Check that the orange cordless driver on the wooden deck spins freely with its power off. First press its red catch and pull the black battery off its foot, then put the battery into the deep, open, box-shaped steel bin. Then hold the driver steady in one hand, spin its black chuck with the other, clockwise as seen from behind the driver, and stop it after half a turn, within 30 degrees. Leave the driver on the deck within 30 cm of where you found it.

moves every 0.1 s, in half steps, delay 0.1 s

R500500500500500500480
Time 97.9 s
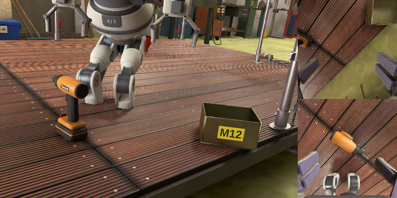C519 R433531500500600500401500517120e378461538 L523531486500600500599500483120e480447531

R500502500500506500500 L500504502499496504500
R500506500499514498500 L497510503500488508500
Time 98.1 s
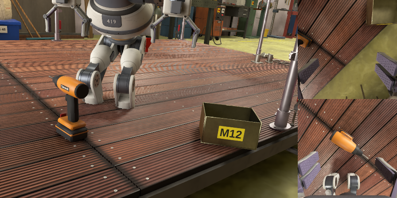C519 R433531500500600500401500517120e378461538 L523531486500600500599500483120e480447531

R500516500497528495500 L496520507500476516500
R500524502496544491500 L493532511501462527500
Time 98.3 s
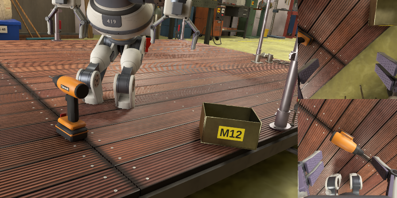C519 R433532500502600498404502527100e378461538 L523533487494600500599506492120e483446530

R500528502497554489500 L492540515503454536500
R500530502497560489500 L492542516507450539500
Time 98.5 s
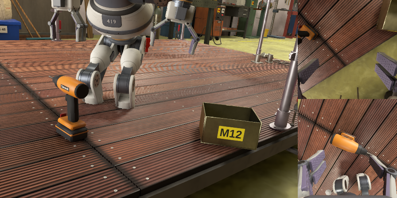C519 R433535500504600497409505541100e377462539 L522536488485599499599515504120e485446529

R500532502499562487500 L493542521510450540500e560516466
R500530502500562485500 L492542523514452541500e545540460
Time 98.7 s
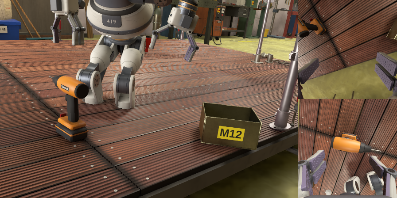C519 R433539501508599494424510565100e374463539 L521542491467594498590532528120e495447524

R500530502500562485500 L494542523517454539500e539554458
R500530502500560485500 L494542523519454540500e551550463
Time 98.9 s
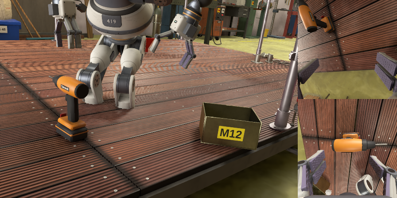C519 R433541501511599492437513577100e373463540 L520545493457590497582540541120e498450521

R499530504502560484500 L493542527523456541500e568546468
R501530504504560483500 L495542530526458542500
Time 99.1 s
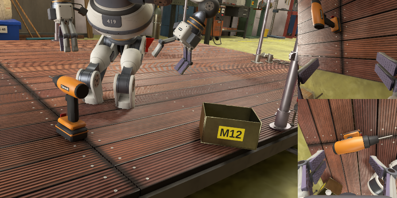C519 R433546501516598489462516591100e370464541 L519551496442581495562549561120e507458516

R501530502504560483500 L496542530531462541500
R499532504507562481500 L495542534533464541500
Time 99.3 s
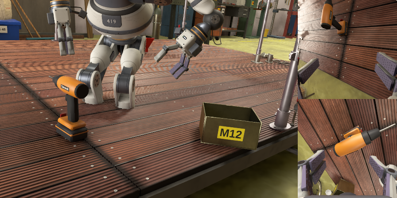C519 R433549501519597487483516597100e369465541 L519555499431572494545550574120e515463513

R499532504507560481500 L495542536535466542500
R501530504507560479500 L497540536537468540500
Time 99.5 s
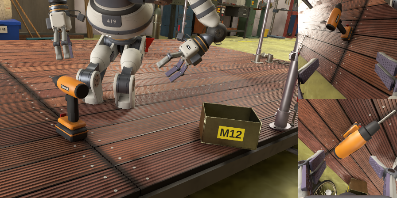C519 R433552502523596485507514599100e368467541 L518560503421561493527545585120e524470512

R501530504509560480500 L496540538541472541500
R500532506510560478500 L496542540543474542500
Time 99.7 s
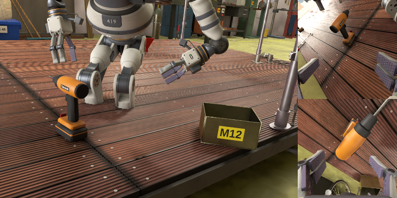C519 R433555502527595482529510595100e366469542 L518564507413550492512535593120e531478512

R499532506512556478500 L498542541541478541500
R499528506512554478500 L500538541542482539500e569582528
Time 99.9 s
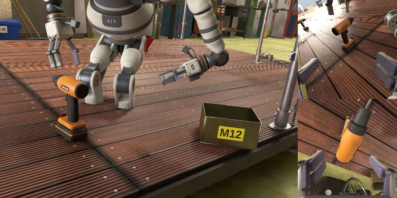C519 R433558503529594480545505589100e365470542 L517567510409540492502524597120e535483513

R499524504511544482500 L501530535535488534500e559566529
R501516502507532487500 L502522525523492522500e543544525
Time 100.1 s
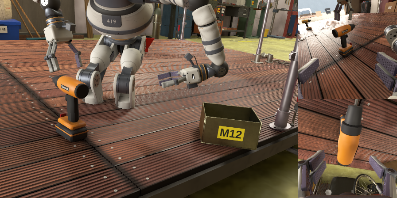C519 R433561503533592478563496577100e363473543 L517572515404525491492506600120e545496517

R500510502504518493500 L500512515512496511500e527522517
R500502500
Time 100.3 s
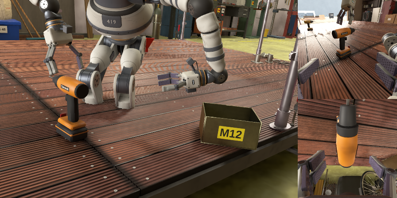C519 R433563504534591477569492572100e362475543 L518573517403520490490501600120e548499519

hold
L498502500500500498500
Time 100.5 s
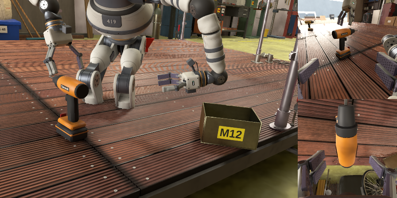C519 R433563504534591477569492572100e362475543 L518573517403520490490500600120e548499519

hold
L500500500
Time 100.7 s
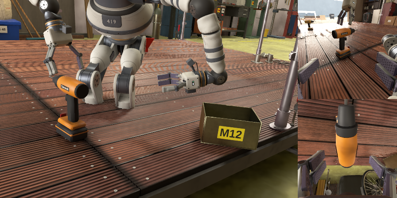C519 R433563504534591477569492572100e362475543 L517574517403521490490500600120e548499519

R505510497
R510526492
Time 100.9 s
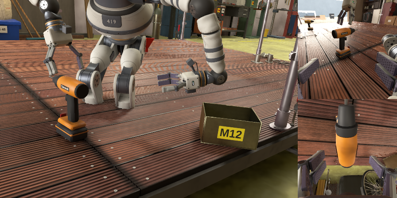C519 R433563503534591477569492572100e363475543 L517573517403521490490500600120e548499519

R516546487
R521562483500500502500
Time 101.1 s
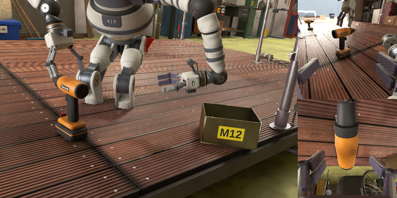C519 R435568502534591477569492572100e365478540 L517573517403521490490500600120e548499519

R521562483
R516546487
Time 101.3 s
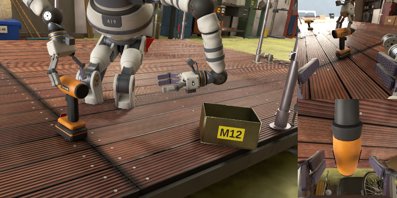C519 R438575500534592478569492572100e369483538 L517574517403521490490500600120e548499519

R508528492
R505516495
